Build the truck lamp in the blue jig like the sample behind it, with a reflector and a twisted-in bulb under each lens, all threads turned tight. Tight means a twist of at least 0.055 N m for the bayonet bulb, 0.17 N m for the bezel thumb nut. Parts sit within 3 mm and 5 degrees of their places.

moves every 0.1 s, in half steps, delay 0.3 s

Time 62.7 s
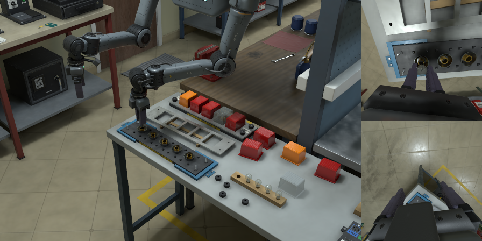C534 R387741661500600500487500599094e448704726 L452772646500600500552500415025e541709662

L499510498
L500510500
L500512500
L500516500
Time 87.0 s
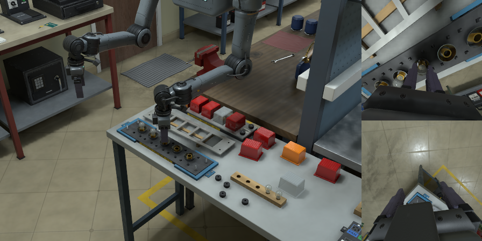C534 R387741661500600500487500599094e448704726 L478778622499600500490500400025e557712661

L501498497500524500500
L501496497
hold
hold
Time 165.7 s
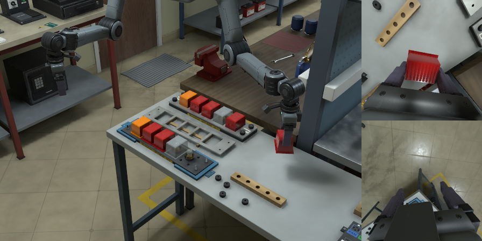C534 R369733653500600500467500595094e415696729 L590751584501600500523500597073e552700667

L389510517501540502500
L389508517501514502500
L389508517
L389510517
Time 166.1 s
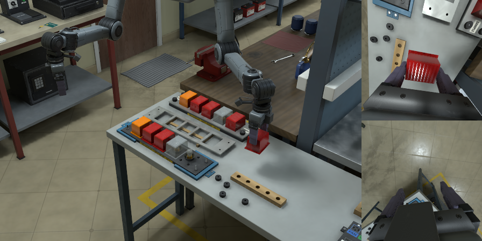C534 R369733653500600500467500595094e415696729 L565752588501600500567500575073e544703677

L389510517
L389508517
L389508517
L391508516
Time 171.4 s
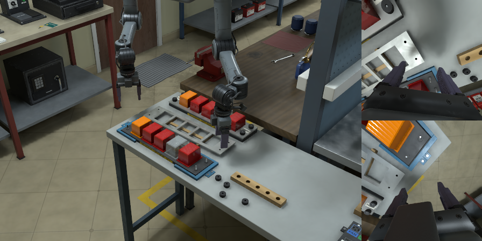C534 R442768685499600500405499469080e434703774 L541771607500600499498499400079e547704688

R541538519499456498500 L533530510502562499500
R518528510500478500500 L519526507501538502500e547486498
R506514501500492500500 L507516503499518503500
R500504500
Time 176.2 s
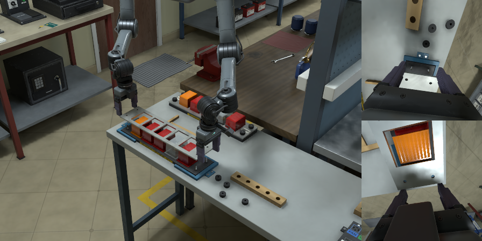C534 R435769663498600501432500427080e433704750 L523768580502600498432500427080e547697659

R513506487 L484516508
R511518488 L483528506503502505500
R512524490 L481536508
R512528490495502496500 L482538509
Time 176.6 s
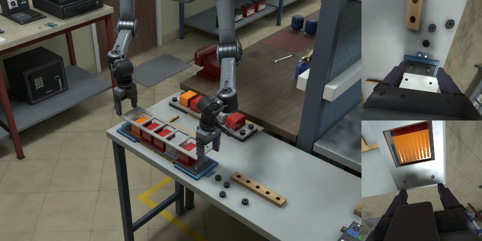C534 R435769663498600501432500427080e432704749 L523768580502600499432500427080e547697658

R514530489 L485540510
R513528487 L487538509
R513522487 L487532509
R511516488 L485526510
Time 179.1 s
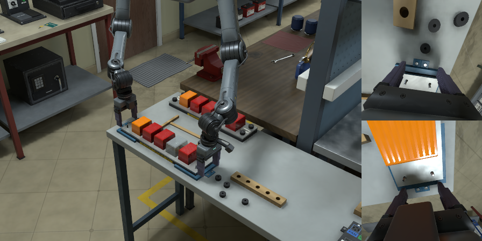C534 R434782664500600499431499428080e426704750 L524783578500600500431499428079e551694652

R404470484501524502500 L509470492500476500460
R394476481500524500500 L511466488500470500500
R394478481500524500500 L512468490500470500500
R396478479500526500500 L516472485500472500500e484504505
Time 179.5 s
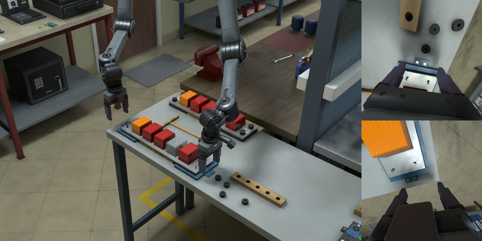C534 R418773662500600500422500438080e429704748 L525778577500600499439499421079e550694654

R394476481498526501500 L520476482500474500500
R394476481499526503500 L519480481500474500460
R397478481501524502500 L520480480500476500500
R404480484500522500500 L515484483500486500500
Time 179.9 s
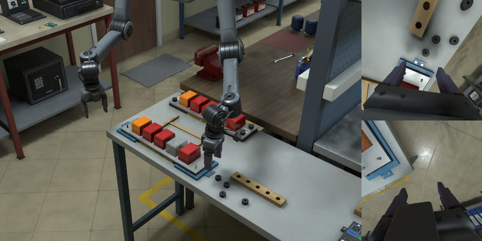C534 R395768657500600499411500454080e424702740 L528772574499600499457499410063e548695655

R415482486500520500500 L511488488
R439486490501516502500 L510492493
R464490492501510502500 L510492493
R484496498 L507496496
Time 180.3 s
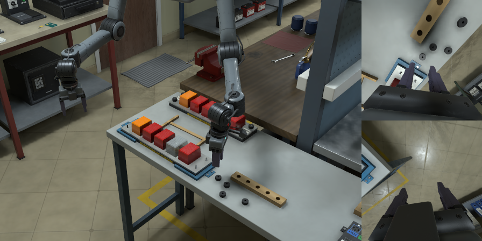C534 R374763654500600500405500470080e415697731 L532768571499600499468499405037e547694653

R496500501
L500500500
hold
L500500500
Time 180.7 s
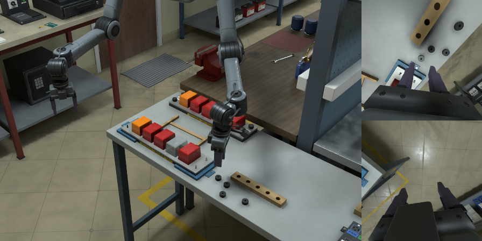C534 R369762653500600500403500474080e412696729 L533767570499600499468499405037e548694652

R500510500e498510501 L500510500e499510498
R500526500e500526500 L500526500e499526498
R500540500e500538500 L500540500e501538497
R502548499e498542501 L500548500e501540497
R500550500e496540501 L500550500e502540499
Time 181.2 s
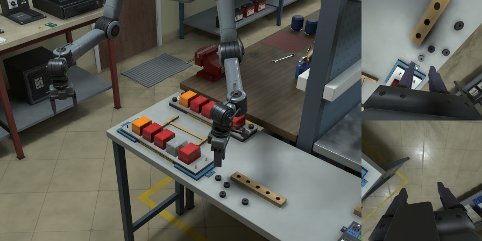C534 R369764653499600500403500474080e412698729 L533769569499600499468499405037e548696652

R500542500e498540501 L500542500e500540500
R500528500e504542499 L500530500e496542501
R502512499e504528499 Le496528501
hold
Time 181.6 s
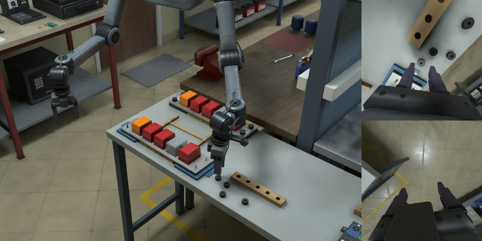C534 R369775653500600500403500474080e411707729 L533779570500600499468499405037e548705652

hold
hold
hold
L499508503502508499500
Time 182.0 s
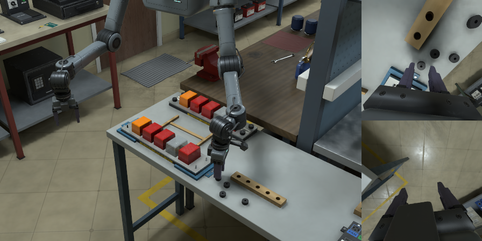C534 R369777653500600500403500474080e412711729 L533782569499600499467499405037e548709652

L499516503502516499500
L498522501502520499500
L498526501500520500500
L500522500500512500500
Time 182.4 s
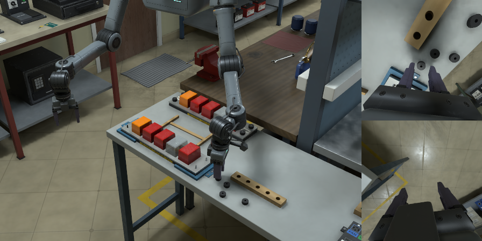C534 R369777653500600500403500474080e412711729 L533783570500600500464500407037e549708651

L501518502
hold
hold
L500500500500500500482
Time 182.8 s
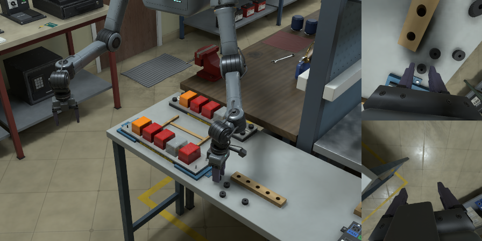C534 R369777653500600500403500474080e412711729 L533788570500600501453501412037e550707649

hold
hold
hold
hold
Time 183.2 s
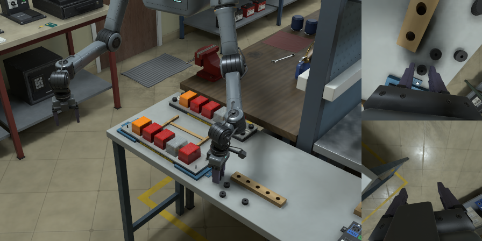C534 R369777653500600500403500474080e412711729 L533789570500600501453501412033e550707649

hold
L500502500500500500495
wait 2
L501488502500498500500
L498474504500494500500
L485456510500474500500
L473444520500450500500
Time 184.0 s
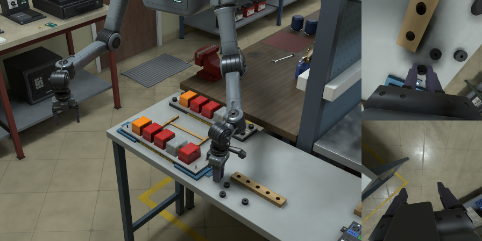C534 R369777653500600500403500474080e412711729 L533788570500600501453501411024e550707649

L463450531500428500500
L459460536502414499500
L456466538502410499500
L455468537500408500500
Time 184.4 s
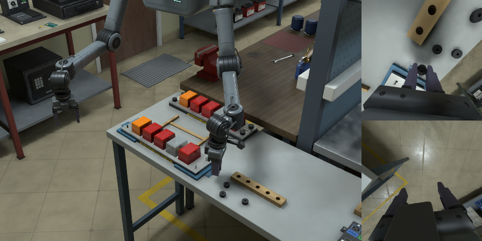C534 R369777653500600500403500474080e412711729 L529778573500600500479500402024e542712658

L455470537500410500500
L457474537500410500500
L456482536500410500500
L455490537500410500500
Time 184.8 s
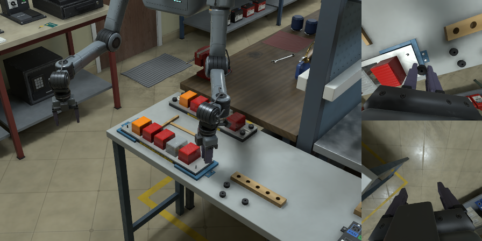C534 R369777653500600500403500474080e412711729 L519771581500600500547500411024e533716669

L456496536502410499500
L455498537500414500500
L449500543500436500500
L442502550500460500500
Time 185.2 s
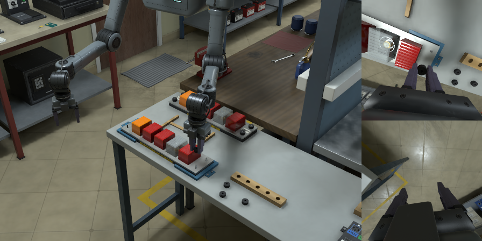C534 R369777653500600500403500474080e412711729 L510767589500600500592500461024e533718677

L432500556500482500500
L423500565
L419500570501500502500
L419500570
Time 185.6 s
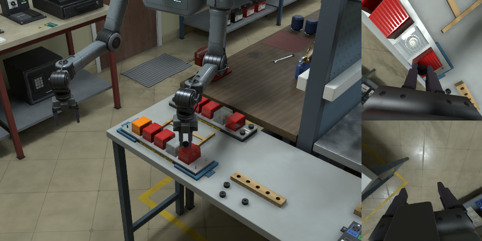C534 R369777653500600500403500474080e412711729 L498767600500600500600500503024e535719683

L418500568
L419500567
L418500568
L418500568
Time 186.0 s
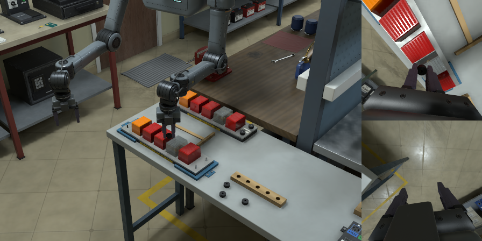C534 R369777653500600500403500474080e412711729 L480767615500600500600500504024e535719686

L418500568
L418500568
L418500568
L419500567
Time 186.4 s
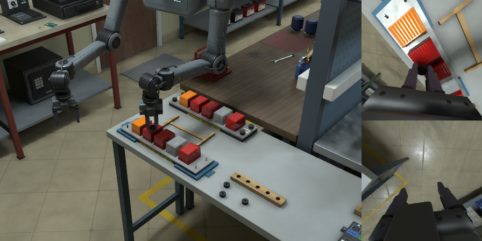C534 R369777653500600500403500474080e412711729 L462767630500600500600500504024e532719686

L428504561
L438512552
L460518533500500500500
L478518517
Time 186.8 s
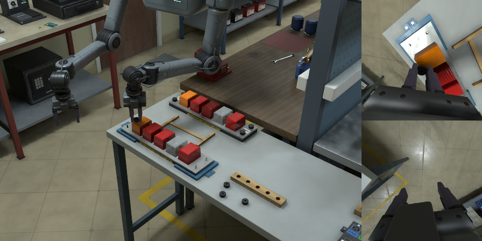C534 R369777653500600500403500474080e412711729 L444767645500600500600500504024e524718685

L493512507
hold
hold
hold
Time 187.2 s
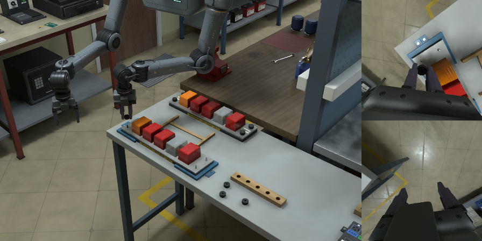C534 R369777653500600500403500474080e412711729 L436771651500600500600500504024e520717685

L500514500
L500528500
L500534500
L500532500
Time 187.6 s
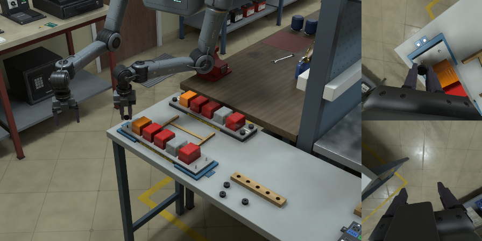C534 R369777653500600500403500474080e412711729 L436772652499600500600501504024e520717685

L500524500
L500516500
L499514498
L500516500
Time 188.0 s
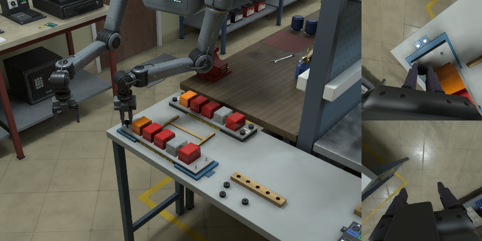C534 R369777653500600500403500474080e412711729 L436779652500600500600500504024e519717686

L500510500
hold
L500502500
hold
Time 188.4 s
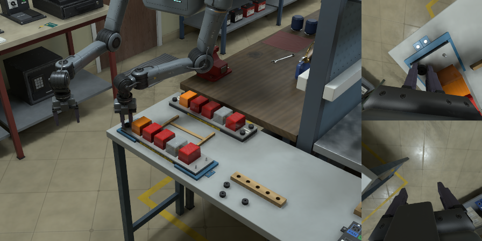C534 R369777653500600500403500474080e412711729 L436781652499600500600501504024e519717686

L500502500500500500510
L500502500500500500508
hold
hold
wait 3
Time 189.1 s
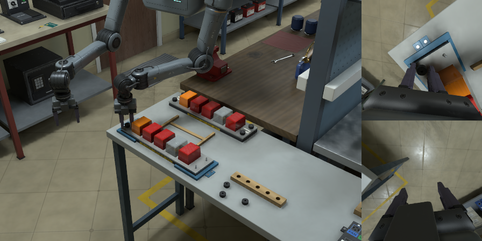C534 R369777653500600500403500474080e412711729 L436782652499600500600501504032e519717686

hold
L500488500
L500472500
L502456499
L507448493500500500506
L529452474
L553464453
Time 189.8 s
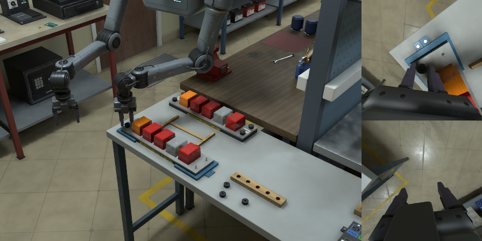C534 R369777653500600500403500474080e412711729 L436777652499600500600501504032e520717685

L572482439
L580494432
L580500429
L580500429
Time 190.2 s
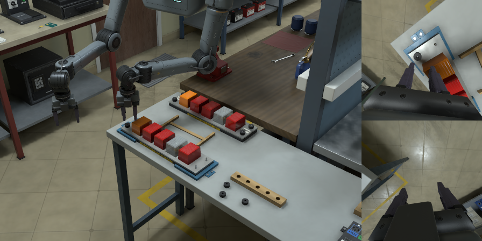C534 R369777653500600500403500474080e412711729 L444768644499600500600501504038e526718685

L582500428
L583502429
L580500429
L580500429
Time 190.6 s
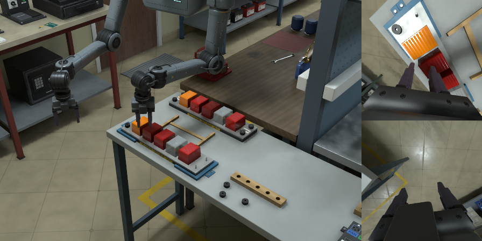C534 R369777653500600500403500474080e412711729 L462768629499600500600501504038e533719686

L580500429
L580500429
L582498428
L582500428
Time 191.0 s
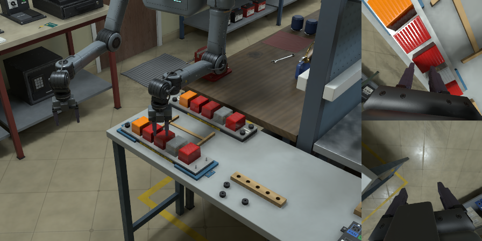C534 R369777653500600500403500474080e412711729 L480768613499600500600501504038e534719685

L580500429
L580500429
L582502428
L583504429
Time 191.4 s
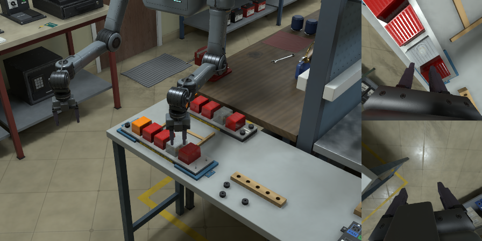C534 R369777653500600500403500474080e412711729 L498768597499600500600501504038e534718679

L581512430
L578522430
L577528431
L576532434
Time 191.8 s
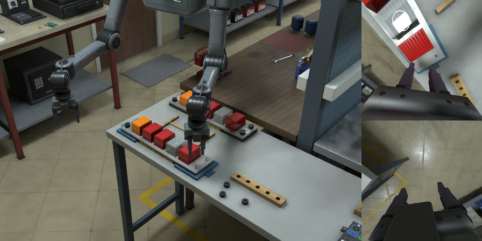C534 R369777653500600500403500474080e412711729 L516769581499600500600501504038e535716668

L571536440
L558536450
L539532468
L519524485
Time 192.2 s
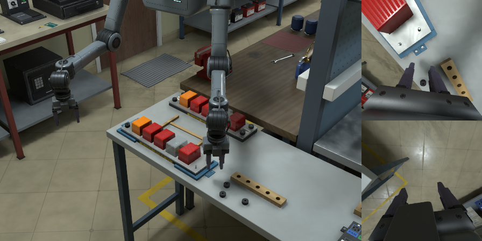C534 R369777653500600500403500474080e412711729 L533776566499600501600501504038e539710654

L507514496
hold
hold
hold
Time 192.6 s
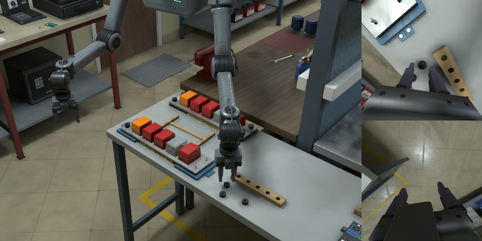C534 R369777653500600500403500474080e412711729 L540782560499600500600501504038e541707648

hold
hold
L500514500
L500526500
L500530500
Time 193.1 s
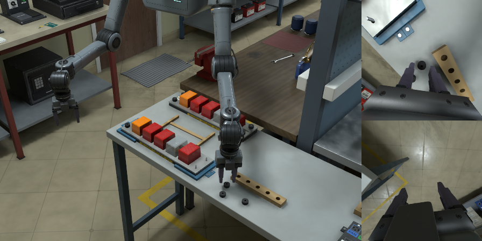C534 R369777653500600500403500474080e412711729 L540782560499600500600501504038e541707648

L501526497
L502516499
hold
hold
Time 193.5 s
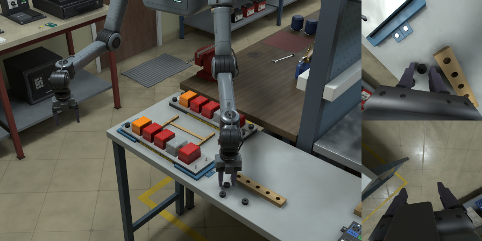C534 R369777653500600500403500474080e412711729 L540788560499600500600501504038e541705646

L500500500500500500482
hold
hold
hold
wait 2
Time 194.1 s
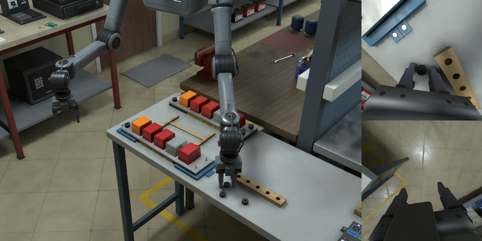C534 R369777653500600500403500474080e412711729 L540789560499600500600501504038e541705646

hold
hold
hold
hold
L498500501500500500495
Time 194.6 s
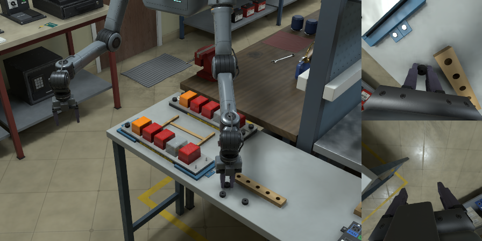C534 R369777653500600500403500474080e412711729 L540789560499600500600501504024e541705646

hold
L500500500
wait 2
L498486501
L496472505
L481456519500498500500
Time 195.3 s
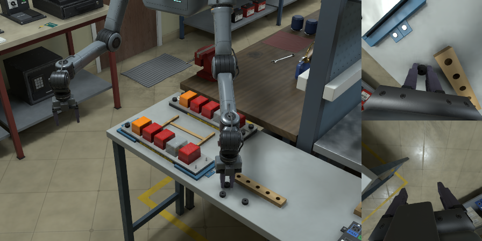C534 R369777653500600500403500474080e412711729 L540789560499600500600501504024e541705646

L465444537500496500500
L447448558500494500500
L434456571503494501500
L429462577503492501500
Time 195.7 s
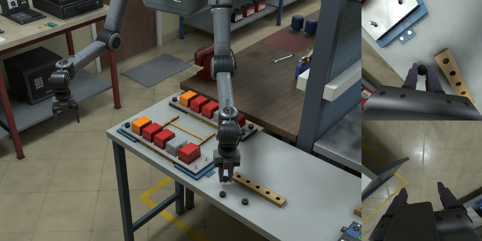C534 R369777653500600500403500474080e412711729 L536779564500600499600500505024e539710654

L429462577500492500500
L428470580500492500500
L425478582503492501500
L425488582503492501500
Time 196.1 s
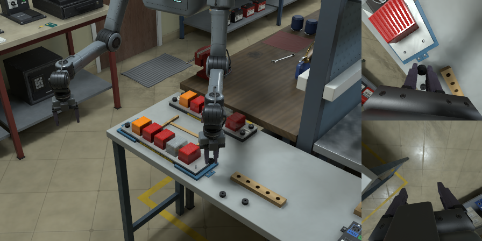C534 R369777653500600500403500474080e412711729 L522770580500600499599500511024e536716670

L425498582500492500500
L425502582500492500500
L425500582501492502500
L426500581501492502500
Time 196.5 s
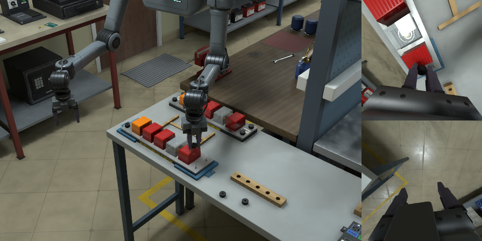C534 R369777653500600500403500474080e412711729 L505767598500600500599500517024e537719683

L426500581500492500500
L425500582500492500500
L425500582501492502500e505500516
L426500581501492502500e500500512
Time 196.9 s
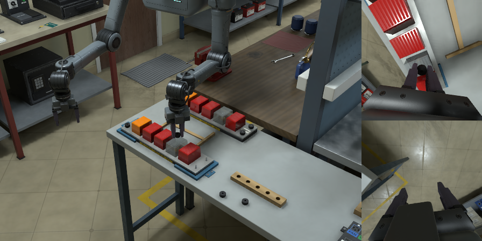C534 R369777653500600500403500474080e412711729 L489767617500600499597500523024e541720690

L426500581500492500500
L426500581500492500500
L425500580501492502500
L426500581503494501500
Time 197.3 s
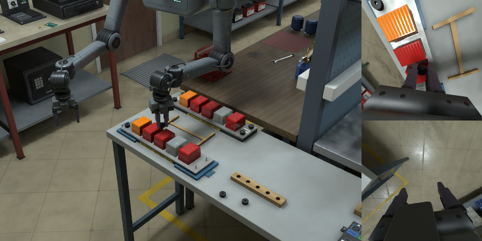C534 R369777653500600500403500474080e412711729 L472767635500600499596500529024e543720692

L426500581501492502500
L431506574500492500500
L442512564500494500500
L459516543
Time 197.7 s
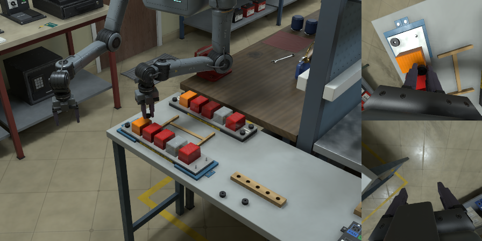C534 R369777653500600500403500474080e412711729 L456767653499600500594501535024e539719689

L479518523501498502500
L493512507
hold
hold
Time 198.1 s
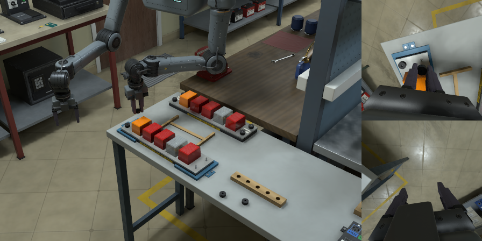C534 R369777653500600500403500474080e412711729 L447770663500600500593501538024e534719688

hold
L500514500
L502528499
L502534499
L500532500
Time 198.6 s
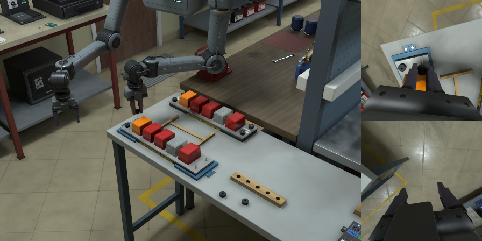C534 R369777653500600500403500474080e412711729 L446771663499600500593501538024e533719689

L500524500
L502516499
L502516499
L500516500
